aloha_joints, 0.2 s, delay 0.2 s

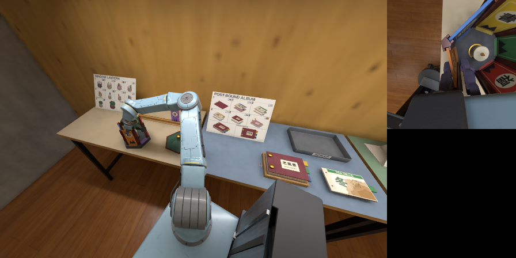R joints -117 -70 -103 94 -85 61 -23, 636 -176 149, 35 21 -91, 53 -85 1, 18. Torso joints 587. Camera -18 115 739, 37 -62 -69, -86 -52 0
[-2.043, -1.224, -1.801, 1.642, -1.475, 1.063, -0.398, 0.25, 0.587]

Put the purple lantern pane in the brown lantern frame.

[-2.036, -1.186, -1.776, 1.651, -1.450, 1.088, -0.400, 0.25, 0.587]
